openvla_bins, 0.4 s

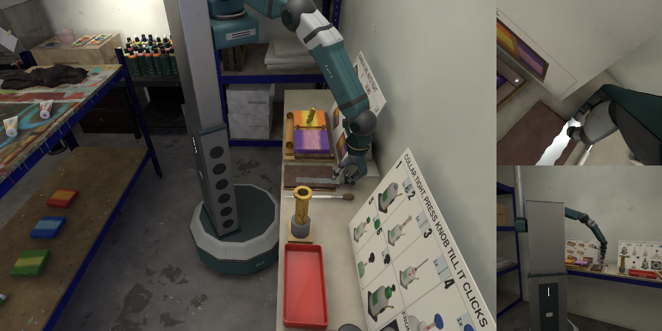R 306 47 1026, -55 59 59, 83 49 27, 9, tips 15 30 124, 15 64 125, 6 44 74. Base. Camera 735, -6 -77 -64

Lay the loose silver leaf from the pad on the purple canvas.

126 128 128 128 128 128 20 128 130 128 128 126 128 128 128 128 128 128 128
